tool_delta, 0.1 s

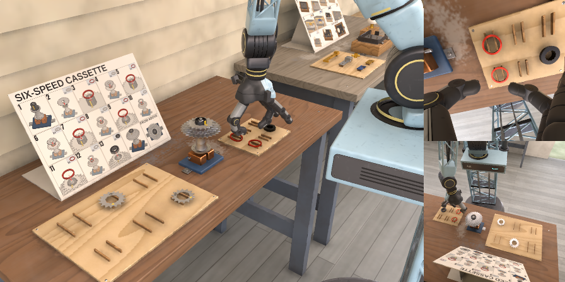R 124 632 1174, -1 100 1, 83 1 56, 48, tips 0 -37 158, 30 123 158, 0 35 160, -30 124 157. Camera 693, 0 50 87, 100 0 0

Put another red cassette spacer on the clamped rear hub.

R499508517500499503501t500500500i500502498m500501500r500501500
